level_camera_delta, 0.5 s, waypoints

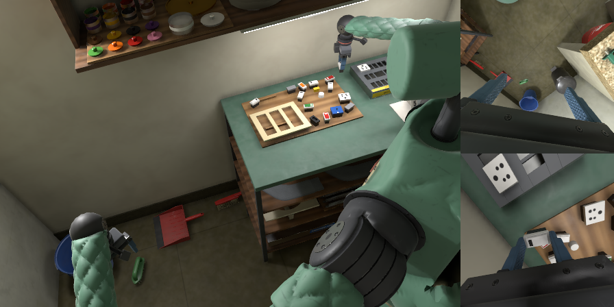R 407 1135 1477, -1 100 0, -3 0 -100, 45. L -455 981 440, 0 100 0, -65 0 -76, 110. Base. Camera 2076, -9 76 64, 99 12 0

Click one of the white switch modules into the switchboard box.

R645507547500469500490 L500500500500500500500 B500500500
